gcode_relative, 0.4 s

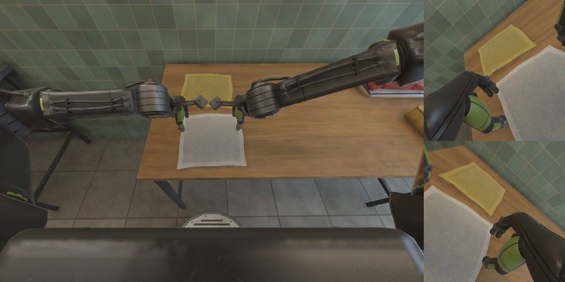R 455 -93 113, 2 2 -100, 100 0 2, 47, tips 15 16 125, 24 78 125, 6 78 125, -10 41 66, -21 39 60. L 451 102 111, 0 -5 -100, -100 0 0, 47, tips 15 -16 125, 24 -78 125, 6 -78 125, -10 -40 66, -21 -40 59. Base. Head 0 57. Camera 92 0 541, 54 0 -84, 0 -100 0

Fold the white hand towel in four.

T1 G91 G1 X-1.1 Y-1.1 Z-41.5 A0.0 B0.0 C0.0 S47.0
T2 G91 G1 X-3.1 Y-0.8 Z-41.6 A0.0 B0.0 C0.0 S47.2
